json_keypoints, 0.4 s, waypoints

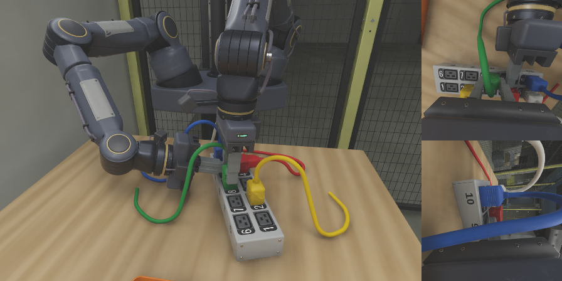R 532 15 56, -17 95 -27, -5 26 96, 0. L 576 20 76, 1 -7 -100, -99 -17 0, 33. Camera 1026 -1 380, -89 -3 -46, -2 100 -2
{"right": {"points": [551.9, -98.9, 87.5, 532.2, 12.4, 46.0, 531.2, 17.6, 65.2]}, "left": {"points": [575.6, 28.0, 195.8, 550.5, 15.2, 76.2, 602.5, 24.2, 75.9]}}

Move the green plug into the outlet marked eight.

{"right": {"points": [550.2, -98.3, 78.0, 530.9, 11.1, 31.5, 529.8, 17.1, 50.5]}, "left": {"points": [575.4, 28.2, 176.1, 555.5, 16.3, 56.5, 597.7, 23.6, 56.4]}}
